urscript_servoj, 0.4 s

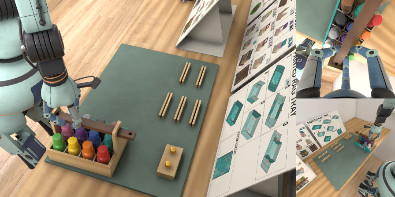R joints 39 12 136 21 24 37, 259 -206 133, 8 1 -100, -7 -100 -1, 28, tips 0 -25 147, 17 11 145, -17 11 145. Torso joints 270. Base. Camera 601 -722 821, -17 68 -72, 97 26 2
servoj([0.6814, 0.2051, 2.3744, 0.3655, 0.4159, 0.6384])
rq_move(205)
set_thumb([0.000, -0.025, 0.147])
set_index([0.017, 0.011, 0.145])
set_middle([-0.017, 0.011, 0.145])
set_torso([0.270])
set_base([0.000, 0.000, 0.0000])

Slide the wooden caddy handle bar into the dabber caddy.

servoj([0.6874, 0.2099, 2.3491, 0.3390, 0.4636, 0.6610])
rq_move(232)
set_thumb([0.000, -0.016, 0.144])
set_index([0.018, 0.006, 0.144])
set_middle([-0.017, 0.005, 0.144])
